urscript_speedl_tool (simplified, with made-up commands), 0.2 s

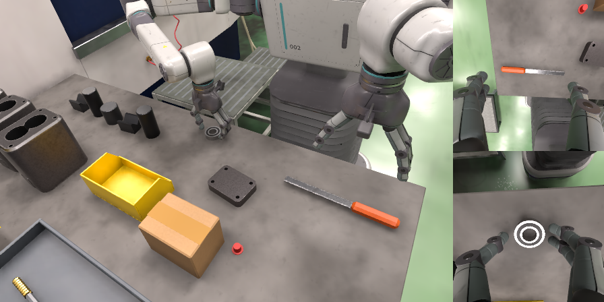R -109 587 701, 0 100 0, 84 0 -54, 65, tips 0 -42 146, 12 41 147, -12 41 147. L 196 400 371, 0 100 0, -84 0 54, 126, tips 0 75 145, 12 -74 147, -12 -74 147. Camera 612, -8 70 71, 99 11 0

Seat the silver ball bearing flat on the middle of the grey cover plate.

right: speedl(in_tool([-0.002, 0.002, 0.026, 0.00, 0.00, 0.00]), a=5)
right: rq_move(122)
right: set_thumb([0.000, -0.032, 0.004])
right: set_index([0.000, 0.028, 0.004])
right: set_middle([0.000, 0.028, 0.004])
left: speedl(in_tool([0.000, 0.000, 0.000, 0.00, 0.00, 0.00]), a=5)
left: rq_move(0)
left: set_thumb([0.000, 0.000, 0.000])
left: set_index([0.000, 0.000, 0.000])
left: set_middle([0.000, 0.000, 0.000])
